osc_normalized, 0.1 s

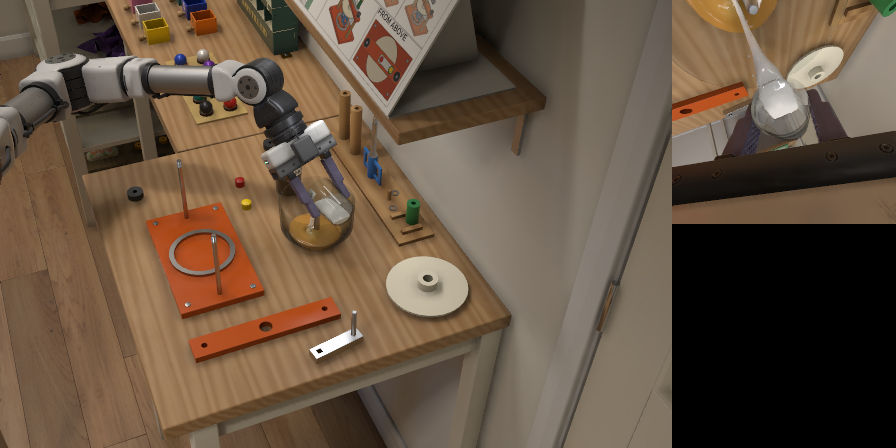R 771 -65 121, 29 -61 -73, 96 18 23, 50. Base. Camera 347 -1037 1028, 30 68 -67, 92 -40 2

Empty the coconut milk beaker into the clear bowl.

[-0.007, 0.019, 0.001, -0.101, 0.016, -0.013, 0.27, 0.000, 0.000, 0.000]
